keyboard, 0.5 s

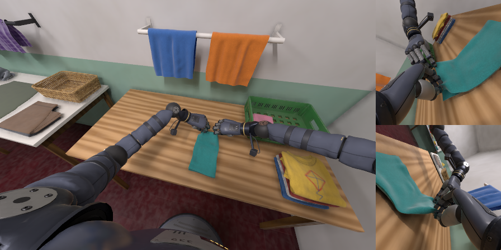R 164 534 421, -25 83 49, -94 -32 6, 1, tips 16 42 122, 22 59 125, 4 57 124, -13 54 121, -28 56 109. L 83 554 456, 30 92 27, -93 22 29, 0, tips 16 -44 122, 21 -60 125, 4 -56 124, -12 -53 122, -28 -55 109. Base. Head 14 48. Camera 626, 0 74 67, 100 0 0

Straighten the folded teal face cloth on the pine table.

R> a1 r8 s9 i3 e1 l2 x1 L> f10 w9 k5 e1 l1 thumb 0 -1 -1
